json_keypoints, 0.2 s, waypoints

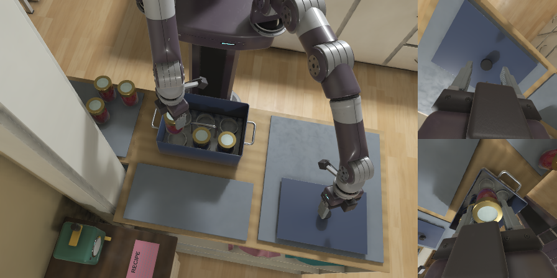R 443 -46 200, 0 0 -100, -70 -71 0, 59. L 608 474 102, 24 13 -96, 46 -89 0, 65. Base. Camera 869 96 1080, -39 -3 -92, -18 98 4
{"right": {"points": [443.2, -45.9, 320.1, 470.5, -18.2, 200.0, 415.1, -73.9, 200.3]}, "left": {"points": [578.9, 458.5, 217.4, 627.6, 436.2, 101.9, 588.3, 511.8, 102.2]}, "base": [0.0, 0.0, 0.000]}

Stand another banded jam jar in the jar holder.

{"right": {"points": [443.2, -45.0, 303.4, 467.5, -20.4, 183.3, 418.2, -70.0, 183.5]}, "left": {"points": [578.7, 458.6, 217.5, 627.4, 436.3, 101.9, 588.1, 511.9, 102.2]}, "base": [0.1, 0.0, 0.000]}
